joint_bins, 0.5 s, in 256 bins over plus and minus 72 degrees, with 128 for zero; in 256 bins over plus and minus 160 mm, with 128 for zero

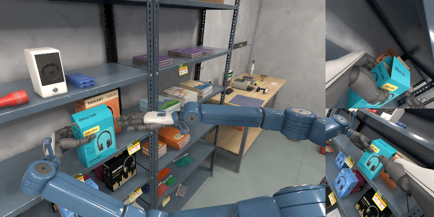R joints 87 -22 -88 57 76 -27 12, 645 604 1228, 12 45 -89, 24 85 46, 41, tips 79 147 105, 37 202 141, 6 218 145, -25 205 138, -57 175 121. L joints 31 36 67 82 65 -90 29, 609 857 1301, 73 -67 -11, -68 -74 -1, 69, tips 22 -18 177, 30 -108 178, 6 -109 178, -18 -109 172, -39 -109 155. Torso joints 508. Camera -165 589 1776, 90 -9 -42, -9 -100 1

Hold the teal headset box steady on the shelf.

129 132 128 132 129 125 128 77 128 128 128 128 128 128 128 128 128 128 128 128 128 128 128 130 124 123 130 129 128 129 101 128 128 128 128 128 128 128 128 128 128 128 128 128 128 128 128
